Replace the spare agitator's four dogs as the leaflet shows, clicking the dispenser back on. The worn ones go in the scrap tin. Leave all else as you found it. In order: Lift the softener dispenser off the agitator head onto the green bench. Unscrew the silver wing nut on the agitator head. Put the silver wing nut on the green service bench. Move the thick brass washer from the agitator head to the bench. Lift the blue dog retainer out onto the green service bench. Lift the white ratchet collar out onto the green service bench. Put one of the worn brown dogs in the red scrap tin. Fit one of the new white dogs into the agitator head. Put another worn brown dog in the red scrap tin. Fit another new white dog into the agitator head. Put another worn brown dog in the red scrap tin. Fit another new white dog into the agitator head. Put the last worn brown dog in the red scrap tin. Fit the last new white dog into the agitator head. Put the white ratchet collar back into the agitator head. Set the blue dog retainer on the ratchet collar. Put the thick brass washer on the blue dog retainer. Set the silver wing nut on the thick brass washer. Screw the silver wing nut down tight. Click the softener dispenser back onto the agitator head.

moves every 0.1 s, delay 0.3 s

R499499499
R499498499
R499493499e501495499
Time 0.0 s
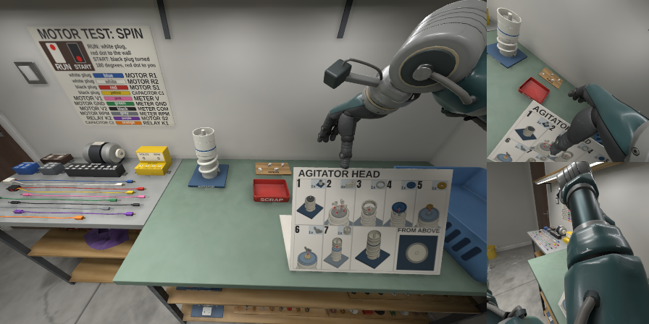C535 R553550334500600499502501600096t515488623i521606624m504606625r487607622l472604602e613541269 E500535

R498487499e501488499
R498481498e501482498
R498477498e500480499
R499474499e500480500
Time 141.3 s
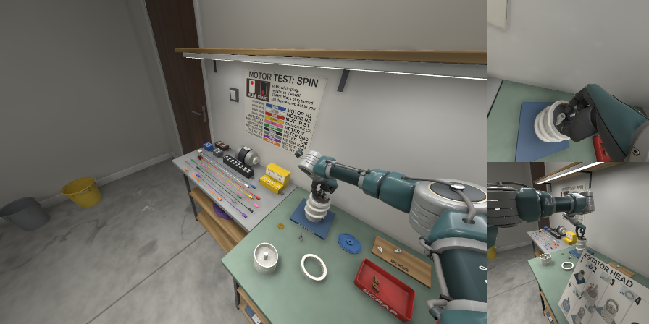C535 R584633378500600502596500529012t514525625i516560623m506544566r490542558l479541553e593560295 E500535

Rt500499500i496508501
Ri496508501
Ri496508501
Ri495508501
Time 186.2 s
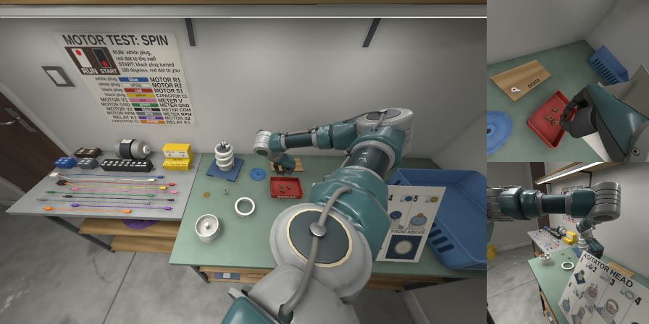C545 R546642372500600500598500519003t515533624i516557626m506544567r490541560l479540554e581554324 E445545

R506519497
R500509499
hold
hold
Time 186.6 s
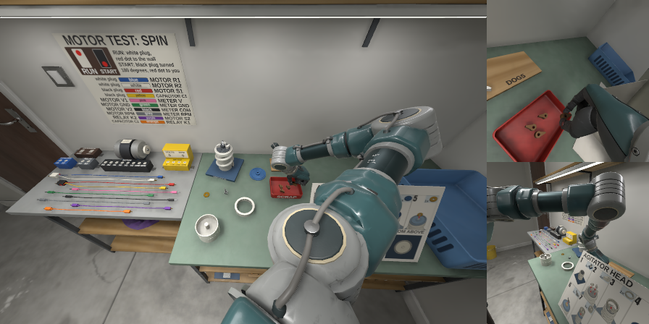C545 R560652366499600500598500522003t515533624i516557626m506544567r490541560l479540554e584551320 E445545

hold
hold
hold
hold
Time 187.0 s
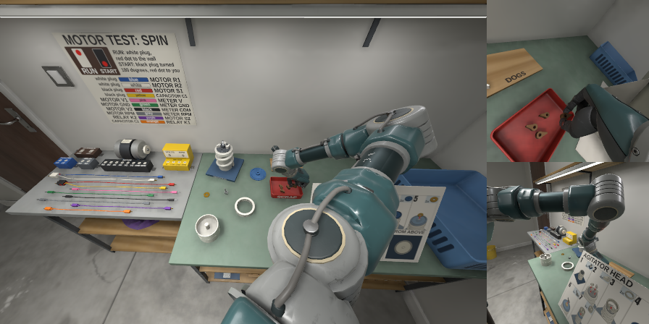C545 R560655365500600500598500522003t515533624i516557626m506544567r490541560l479540554e584552321 E445545

hold
hold
R499500500
hold
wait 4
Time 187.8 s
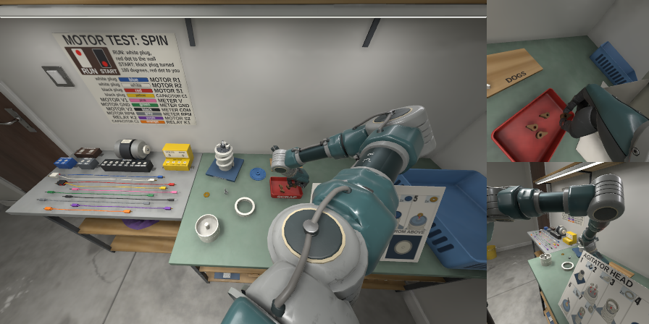C545 R560655366500600500598500522003t515533624i516557626m506544567r490541560l479540554e583552321 E445545

hold
R499510499
R499520499
R499525500
R500524500
R500519499
R499513499
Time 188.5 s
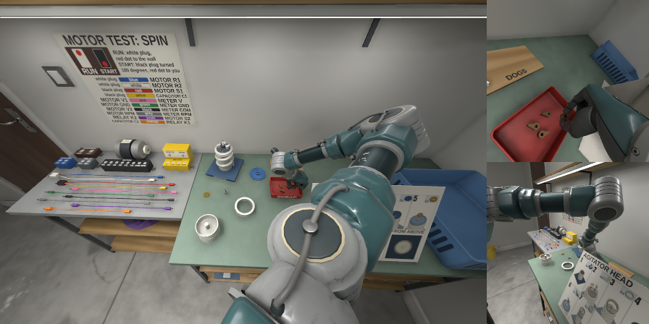C545 R560659366500600500598500522003t515533624i516557626m506544567r490541560l479540554e581553324 E445545

R499506499
hold
hold
Rt501505499i500496499m500500501
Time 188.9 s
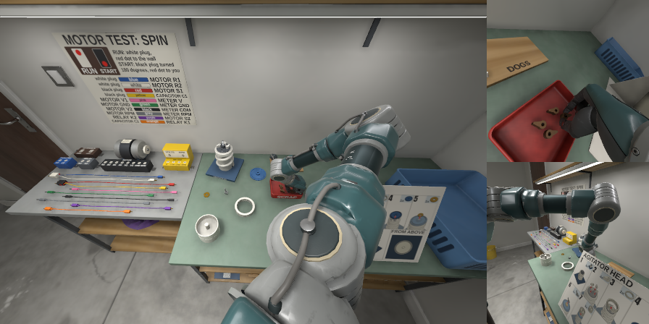C545 R560668366500600500598500522003t515533624i516557626m506544567r490541560l479540554e576555329 E445545

Rt500502500i500499500
R500498499t500499500i500501500m500500499
Rt500498500i500501500m500500499
Rt500498500i500502500
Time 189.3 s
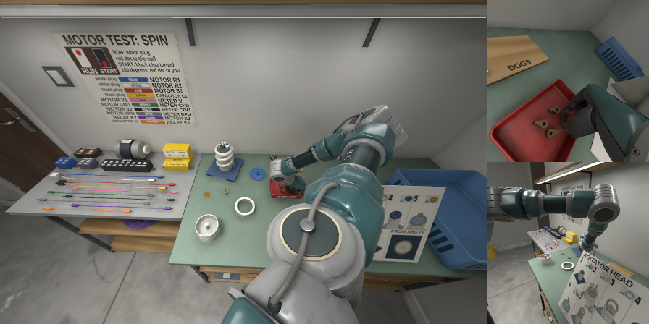C545 R560668366500600500598500522003t516533624i516557626m506544567r490541560l479540554e576555329 E445545

Rt500497500i500502500
Rt500495500i499506500m500500501r500500501l500500501
Rt500497500i499506499m500500502r500499503l500500502
Rt500499500m500501504r500499505l500499504
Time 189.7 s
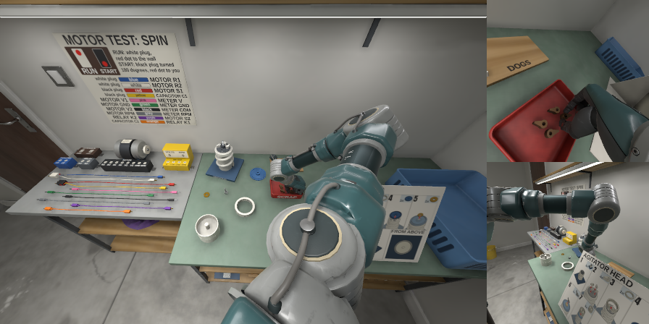C545 R560668366500600500598500522006t515531624i516559626m506544567r490541560l479540554e576555329 E445545

Rl500499504
R499498499t500502500i500499500m500500502
R500490499i500499500m500500502r500500502
R500479499e513496489
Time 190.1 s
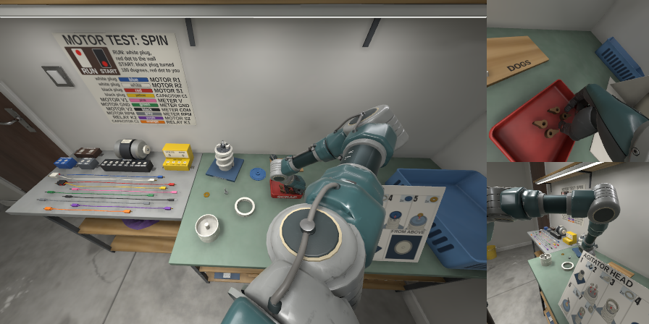C545 R560668366500600500598500522012t515527624i515565625m507544569r491540563l479540556e576555329 E445545

R500472500m500500502e516495485
R497470505l500500501e513495487
R492474519e502500498
R487480535500499499500m500499501e493505508
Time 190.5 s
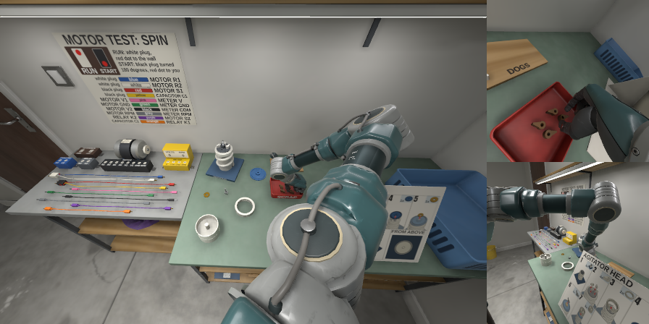C545 R560664366500600500598500522011t515529624i515565625m507545572r491540566l479539559e579554326 E445545

R482489546500498500500
R481496550500497500500
R481499550
R481500550500498500500
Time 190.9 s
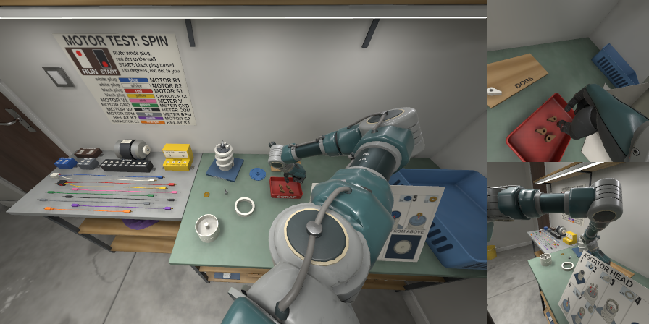C545 R557653374500600500597500523010t515529624i515565625m507544573r491540566l478539560e581554325 E445545

R482502548501498500500
R484506543501498500500
R490513527
R496517510
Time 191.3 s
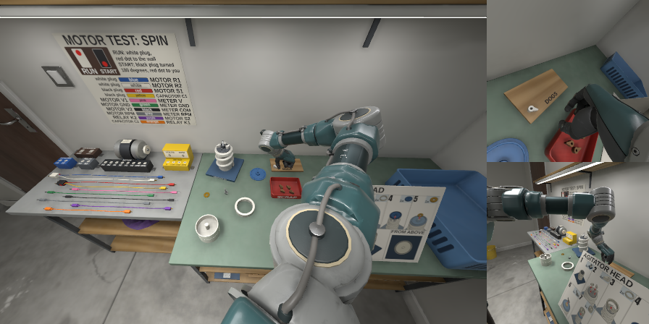C545 R549653398500600499597501526010t515529624i515565625m507543574r491540566l478539560e565559337 E445545

R500512500
hold
hold
hold
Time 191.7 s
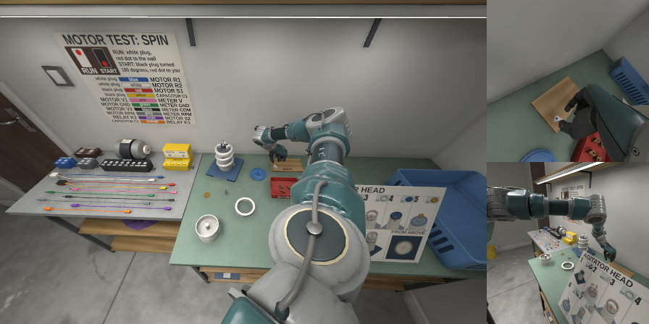C545 R546658408500600499596501527010t515529624i515565625m507543574r491540566l478539560e557562341 E445545

hold
hold
R501499498
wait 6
R501505497500498499500
R502510497500497499500
R501513497500497500500
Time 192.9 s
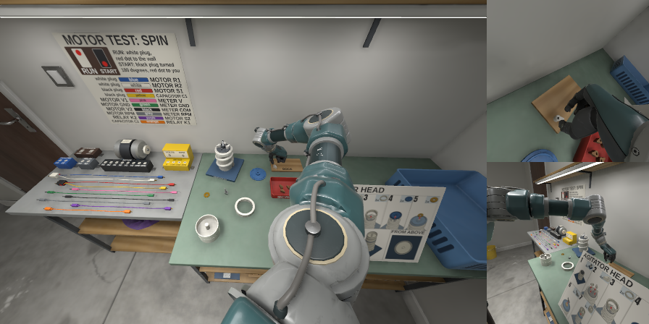C545 R546659408500600500596500527010t515529624i515565625m507543574r491540566l478539560e556563341 E445545

R500512498
R500511498
R500510498
R500506498
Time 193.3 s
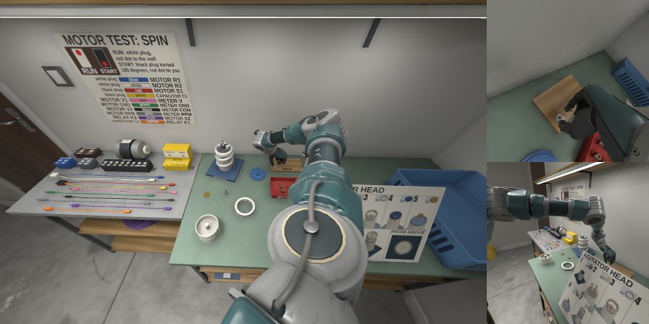C545 R546663407500600500595500530010t515529624i515565625m507543574r491540566l478539560e555564341 E445545

hold
hold
Rt500503500i500498500
Rt500505500i500496500
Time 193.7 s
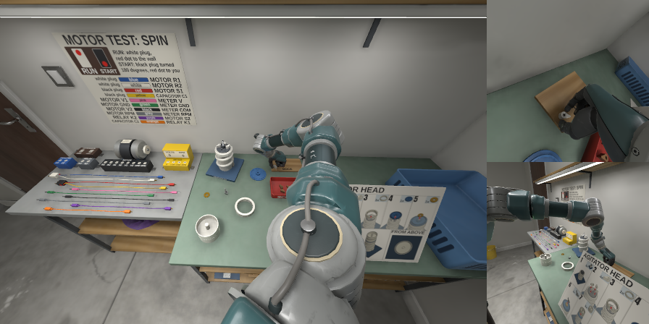C545 R546667407500600500595500531010t515529624i515565625m507543574r491540566l478539560e553566342 E445545

Ri500496500
Rt500505500i501495500
Rt500504500i501495500
Rt500505500i501495500
Rt500503499i500497499
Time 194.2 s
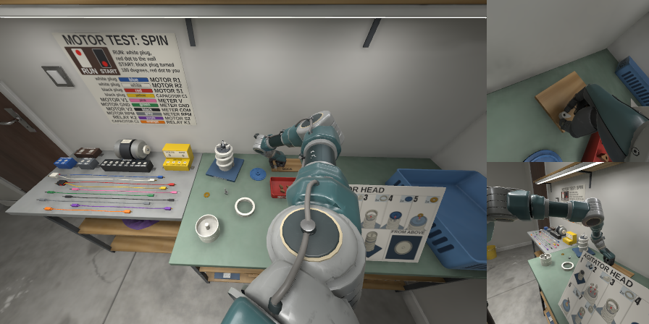C545 R546667407500600500595500531004t515533624i515561625m507543574r491540566l478539560e553566342 E445545

Rt500506497i500494497m500500498r499500497l501501498
Rm500500497
Rt500508498i501492498m500500497r500500497l501500497
Ri501493499m500500497r500500497l500500497
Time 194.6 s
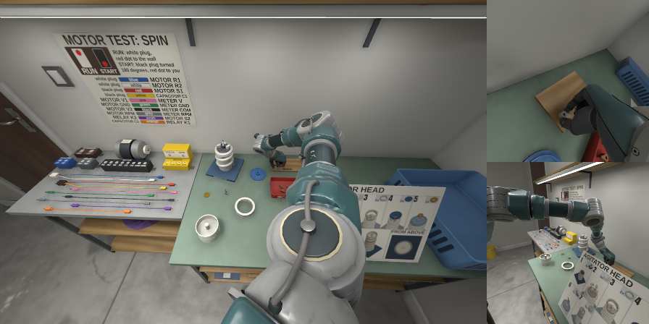C545 R546667407500600500595500531001t515535625i516559626m507543574r491540566l478539560e553566342 E445545

Rm500500497
Rt501508498m500500497r500500497l500500498
R501497499m500500497l500501498
R501489499
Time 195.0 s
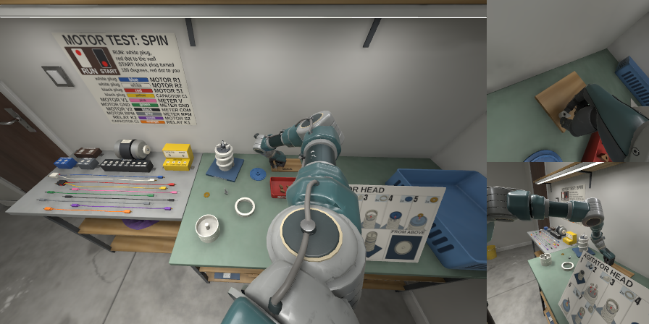C545 R546667407500600500595500531000t515536624i516558626m507544570r490540562l479539556e553566342 E445545

R499479498t501507498m500501498r500501498l500501498
R492471497500499500500
R484467497
R473465496500498500500
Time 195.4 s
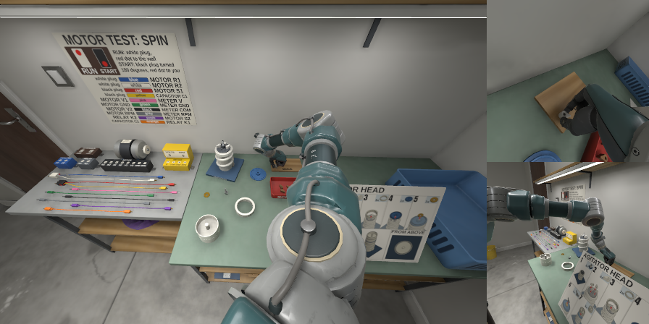C545 R546666407500600500595500531000t515536624i516558626m507544567r490540560l478540554e554565342 E445545

R465464496500498500500
R461464496500497500500
R460464496500497500500
R460464496500497500500e486494507
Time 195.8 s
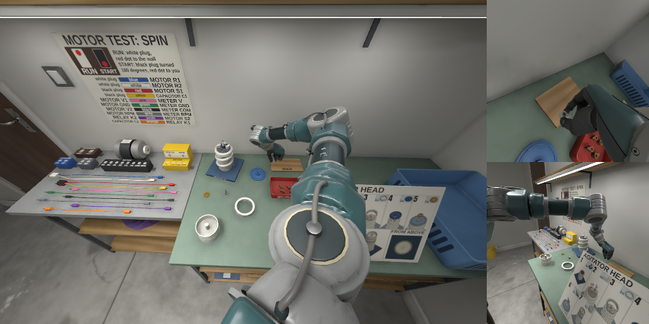C545 R538651407500600500594500533000t515536624i516558626m507545566r490541558l478541553e558561340 E445545

R460464495500498500500e484493508
R461465495500498500500
R460465496500497500500
R460464496500497500500
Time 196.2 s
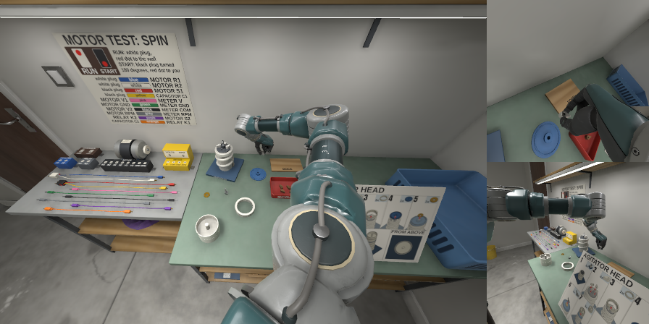C545 R521637406500600500593500537000t515536624i516558626m507545566r490541558l478541553e554559343 E445545

R460464496500498500500
R460466495500498500500
R458470495500497500500
R454482495500496500500e463493507
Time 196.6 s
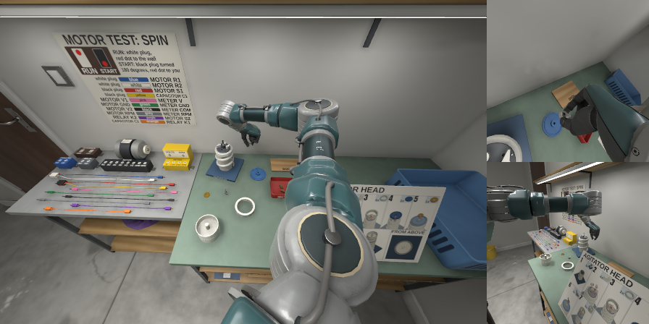C545 R505621405500600500592500540000t515536624i516558626m507545566r490541558l478541553e545556346 E445545

R451495495500497500500e458496506
R457512496500497500500e462504504
R467524496e468509502
R483527497
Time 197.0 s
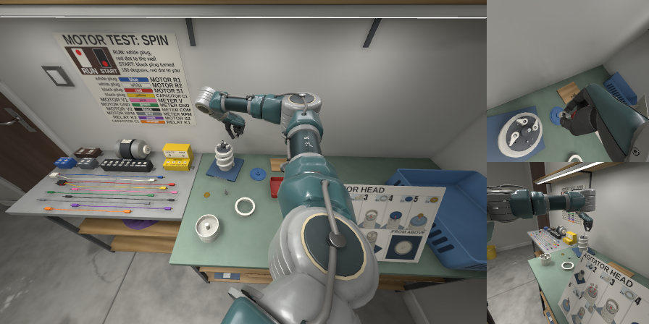C545 R489612404500600500590500544000t515536624i516558626m507545566r490541558l478541553e535554348 E445545

R495522498500499501500
R501512499
hold
R500499498
